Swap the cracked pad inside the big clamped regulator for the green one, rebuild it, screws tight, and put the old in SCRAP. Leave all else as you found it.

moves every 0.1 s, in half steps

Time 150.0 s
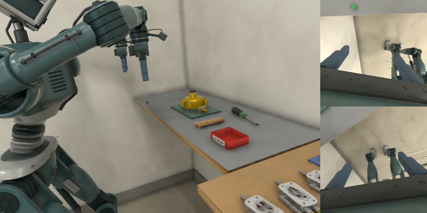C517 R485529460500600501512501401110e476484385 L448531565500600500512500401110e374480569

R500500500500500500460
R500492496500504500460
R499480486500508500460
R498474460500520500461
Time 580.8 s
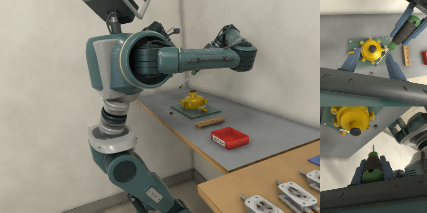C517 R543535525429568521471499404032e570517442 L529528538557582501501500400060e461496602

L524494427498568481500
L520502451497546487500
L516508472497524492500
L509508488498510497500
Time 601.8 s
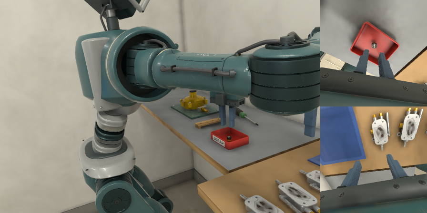C517 R596562381500600500411500454061e545513326 L555573437500600500567500426028e526526506

L468416487500500500540
L468434487501500501537e506464497
L472456488e506458497
L480482491e503468503
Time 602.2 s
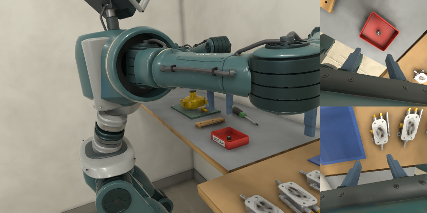C517 R596562381500600500411500454061e545513326 L548560434500600500567500426064e528518505

L489502494e501482501
L496506499
hold
hold
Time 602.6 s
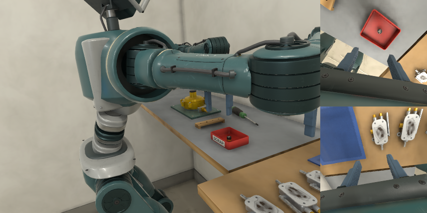C517 R596562381500600500411500454061e545513326 L547561434500600500567500426069e528515505

hold
hold
hold
hold
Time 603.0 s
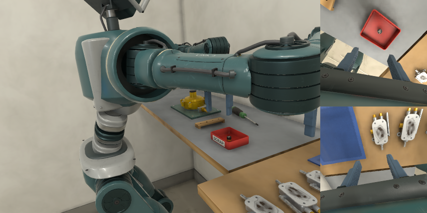C517 R596562381500600500411500454061e545513326 L547561434500600500567500426069e528515505

hold
hold
hold
hold
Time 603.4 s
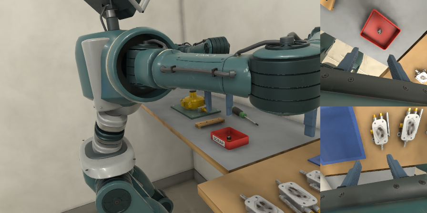C517 R596562381500600500411500454061e545513326 L547561434500600500567500426069e528515505

done
